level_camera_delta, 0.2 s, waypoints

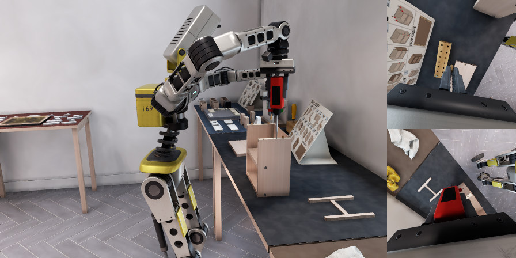R 282 192 1173, 1 100 -1, -91 1 41, 42. L 392 384 1746, 0 100 1, -99 0 -10, 6. Base. Camera 1432, -1 25 97, 100 3 0

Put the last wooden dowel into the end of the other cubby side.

R500499500500500500490 L487481452500500500494 B500500500
